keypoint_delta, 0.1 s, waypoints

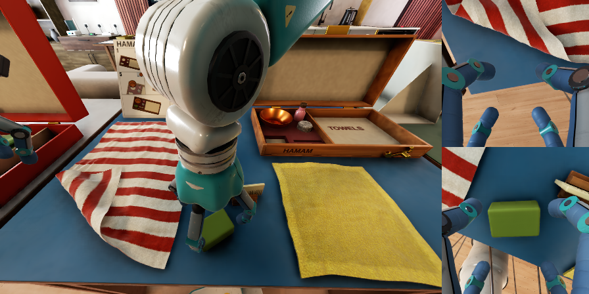R -15 239 113, -1 100 -1, 96 1 -30, 84, tips 0 -49 124, 48 0 123, 0 49 123, -48 0 123. L -312 154 130, 0 100 0, 85 0 53, 55, tips 0 34 123, 34 0 123, 0 -34 123, -34 0 123. Base. Head -14 42. Camera 325, 0 67 74, 100 0 0

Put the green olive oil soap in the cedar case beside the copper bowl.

R495510492495500497506500503t500500500i500500500m500500500r500500500 L500500501504500502496500497t500500500i500500500m500501500r501500500 B500500500 E502500
